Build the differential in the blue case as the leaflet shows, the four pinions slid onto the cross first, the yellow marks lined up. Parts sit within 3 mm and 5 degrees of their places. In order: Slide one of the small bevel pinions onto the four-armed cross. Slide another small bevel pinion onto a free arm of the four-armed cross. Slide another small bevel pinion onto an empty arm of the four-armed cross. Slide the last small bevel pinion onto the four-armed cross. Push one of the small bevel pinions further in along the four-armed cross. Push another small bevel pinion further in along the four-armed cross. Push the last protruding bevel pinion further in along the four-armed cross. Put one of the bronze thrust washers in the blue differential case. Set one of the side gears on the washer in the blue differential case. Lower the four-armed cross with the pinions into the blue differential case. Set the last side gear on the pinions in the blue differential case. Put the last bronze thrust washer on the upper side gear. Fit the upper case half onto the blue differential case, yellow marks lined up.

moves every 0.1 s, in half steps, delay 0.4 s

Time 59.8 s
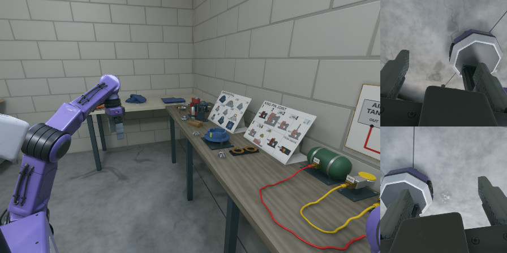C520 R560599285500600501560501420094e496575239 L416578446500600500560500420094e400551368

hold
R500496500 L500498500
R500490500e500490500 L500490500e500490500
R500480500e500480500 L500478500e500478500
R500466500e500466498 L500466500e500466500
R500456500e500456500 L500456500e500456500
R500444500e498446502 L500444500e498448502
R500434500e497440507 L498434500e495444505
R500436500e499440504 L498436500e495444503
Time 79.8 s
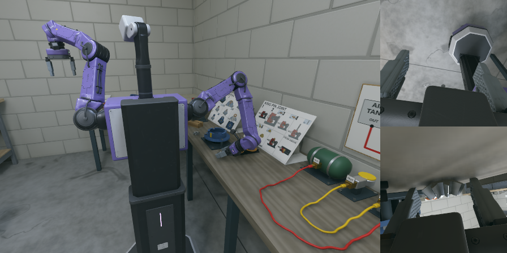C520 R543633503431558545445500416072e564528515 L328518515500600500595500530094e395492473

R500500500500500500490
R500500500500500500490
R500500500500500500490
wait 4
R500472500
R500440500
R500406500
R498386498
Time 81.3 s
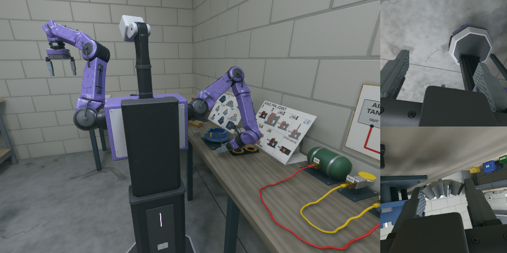C520 R543623503432558544445500416057e559522516 L329518515500600500595500530094e395492473

R498370500e402432483
R498370498e401446490
R500370498e402452483
R500374500e406452466
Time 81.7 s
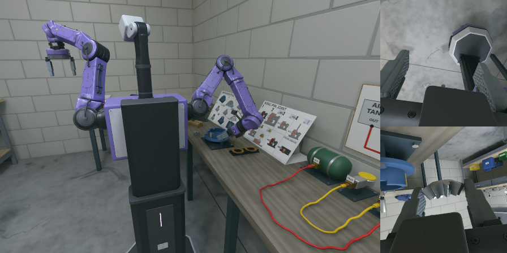C520 R543602503432558544445500416057e545508517 L328518515500600500595500530094e396491473

R500392500
R500414498
R499446496
hold
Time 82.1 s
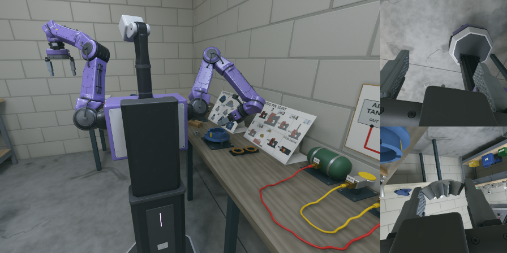C520 R543581503432558544445500416057e528497515 L328518515500600500595500530094e396492473

hold
hold
hold
hold
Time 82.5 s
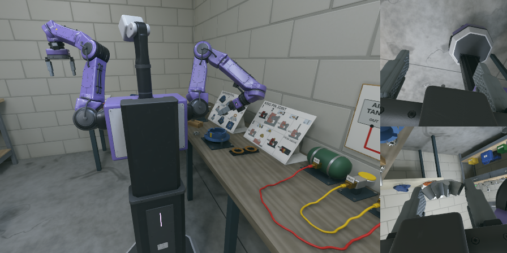C520 R543568503432558544445500416057e516491508 L328518514500600500595500530094e396491473

B501500500
B506500500
B512500500
R499500504 B519500499
B525500499
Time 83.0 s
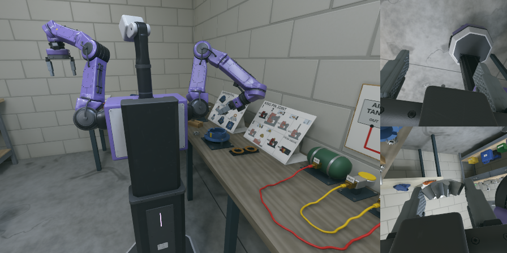C520 R543567503431558544445500416057e516490507 L328518515500600500595500530094e396491473

B531500499
B536500498
B542500498
B548500499
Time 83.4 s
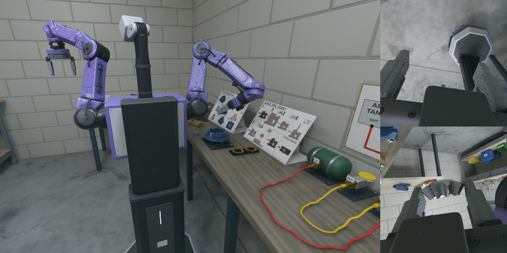C520 R542567507431557545446500416057e514490511 L327518518500600500595500530094e394491477

B553500499
B557500499
B561500499
B564500500
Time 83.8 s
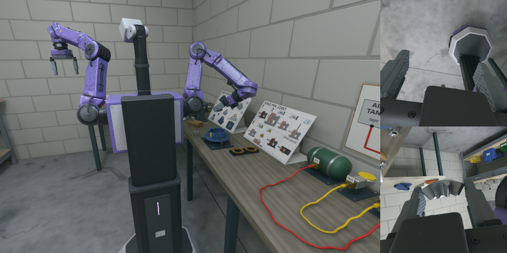C520 R537567521431557545445500416057e510490525 L323518533500600500595500530094e390491491

B567500500
B570500500
B573500499
B575500499
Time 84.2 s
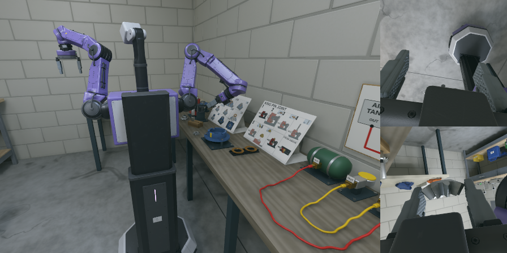C520 R530567544432558545445500416057e503490548 L316518556500600500595500530094e383491514

B575500499
B575500500
B576500500
B575500500
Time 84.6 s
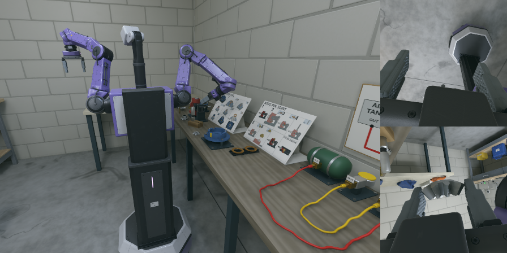C520 R521567572432558545445500416057e494490576 L307518584500600500596500530094e374491542

B574500499
B572500499
B570500499
B567500500
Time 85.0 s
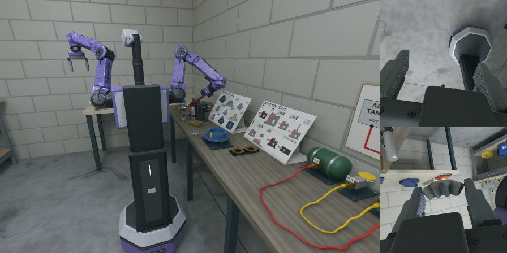C520 R512567602432558545445500416057e485490606 L298518615500600500596500530094e365491573

B564500500
B560500500
B556500500
B551500500
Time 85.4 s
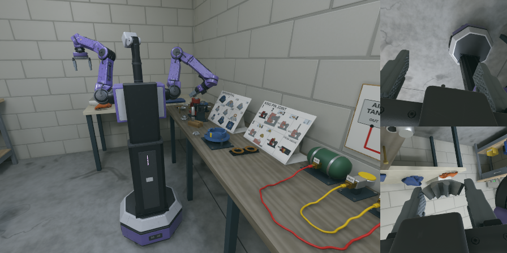C520 R503567632432558545445500416057e476490636 L289518645500600500596500529094e356491603

B546500499
B541500499
B535500500
B529500500
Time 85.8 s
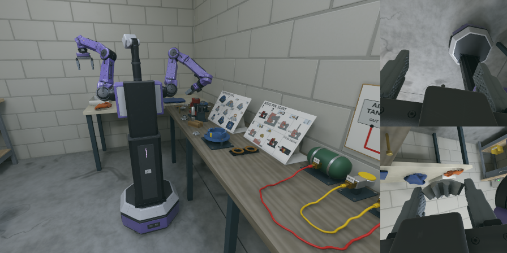C520 R495567657432558545445500416057e468490660 L281518670500600500596500529094e348491627

B523500500
B517500500
B511500500
hold
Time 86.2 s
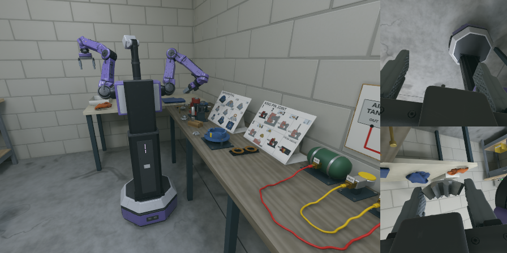C520 R490567673432558545445500417057e463490677 L276518687500600500596500529094e343491644

hold
hold
hold
hold
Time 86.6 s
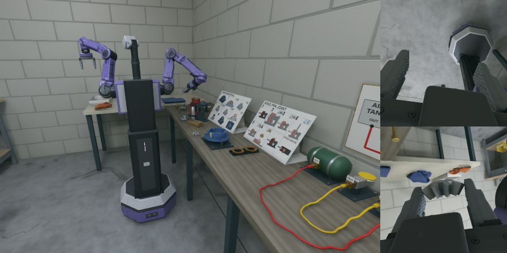C520 R488567681432558545445500417057e461490685 L274518695500600500596500529094e341491652

hold
hold
hold
hold
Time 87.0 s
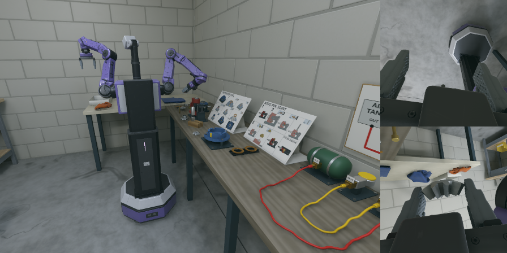C520 R488567680432558545445500417057e461490685 L274518694500600500596500529094e341491652

R518500527497498495500
R538502557491496488500
R561504589487494478500e483512535
R573506606484494473500e485520544
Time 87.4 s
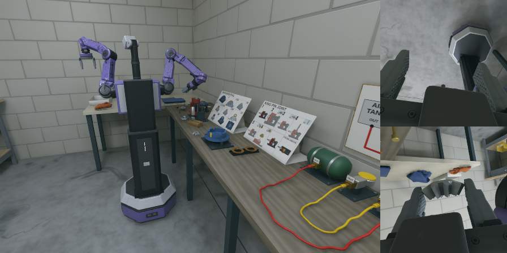C520 R488567681432558545445500417057e461490685 L274518694500600500596500529094e341491652

R582506619483492471500e491524551
R583506623483492469500e499528551
R585504622485492469500e506532554
R586504624485492469500e510536555
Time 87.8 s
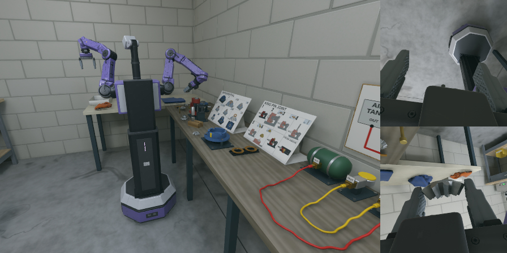C520 R493568688434563541447499415057e460491687 L274518694500600500596500529094e341491652

R588504624485492469500e518540553
R588504624485492469500e522544552
R588504624485492469500e528548553
R588504624486492466500
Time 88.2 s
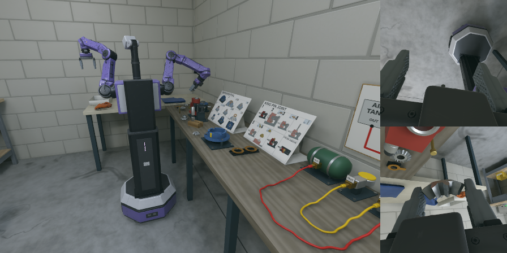C520 R506569707444577531451499413057e459496696 L274518694500600500596500529094e341491652

R588504624486492466500
R588508624486492466500
R586520618486492464500e548574549
R580542607485490462500
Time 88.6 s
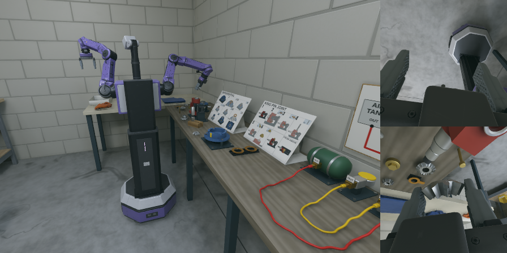C520 R520570727457588520455499411057e463503704 L274518694500600500596500529094e340492652

R563576580487490460500
R544604551487490462500
R526608523491492467500e463578554
R514592507492494475500
